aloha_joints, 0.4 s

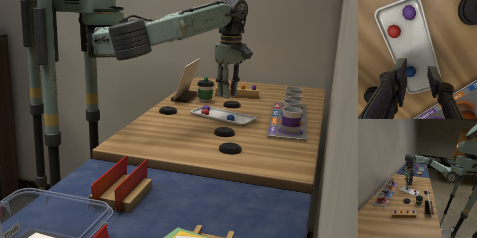R joints 59 97 -76 117 103 -99 -83, 647 6 90, 1 0 -100, 60 80 1, 31. Torso joints 599. Base. Camera 917 -1405 445, -28 91 -30, 95 30 3
[1.022, 1.699, -1.326, 2.046, 1.790, -1.722, -1.441, 0.26, 0.599, 0.000, 0.000, 0.000]

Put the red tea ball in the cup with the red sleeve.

[1.131, 1.629, -1.326, 2.279, 1.775, -1.715, -1.529, 0.26, 0.599, 0.000, 0.000, 0.000]
